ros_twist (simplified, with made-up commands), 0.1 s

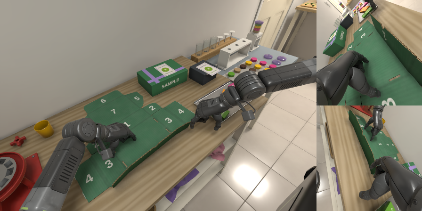R 379 -196 68, 1 0 -100, 72 70 1, 52, tips 15 1 124, 15 92 125, 6 43 74, -10 40 66, -22 39 60. L 542 73 15, 3 -2 -100, -8 100 -2, 64, tips 14 10 123, 14 -95 126, 6 -43 74, -10 -40 66, -21 -39 60. Base. Camera 167 178 585, 57 -43 -70, -63 -77 -4

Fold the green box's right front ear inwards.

right_twist: {linear: {x: 0.035, y: 0.001, z: -0.163}, angular: {x: 0.03, y: 0.02, z: 0.02}}
right_gripper: {position: 0.051}
right_thumb: {thumb_x: 0.000, thumb_y: 0.000, thumb_z: 0.000}
right_index: {index_x: 0.000, index_y: 0.000, index_z: 0.000}
right_middle: {middle_x: 0.000, middle_y: 0.000, middle_z: 0.000}
right_ring: {ring_x: 0.000, ring_y: 0.000, ring_z: 0.000}
right_little: {little_x: 0.000, little_y: 0.000, little_z: 0.000}
left_twist: {linear: {x: 0.003, y: 0.001, z: -0.002}, angular: {x: 0.00, y: 0.00, z: 0.00}}
left_gripper: {position: 0.049}
left_thumb: {thumb_x: 0.000, thumb_y: 0.000, thumb_z: 0.000}
left_index: {index_x: 0.009, index_y: -0.009, index_z: -0.004}
left_middle: {middle_x: 0.000, middle_y: 0.000, middle_z: 0.000}
left_ring: {ring_x: 0.000, ring_y: 0.000, ring_z: 0.000}
left_little: {little_x: 0.000, little_y: 0.000, little_z: 0.000}
cmd_vel: {linear: {x: 0.000, y: 0.000}, angular: {z: 0.00}}
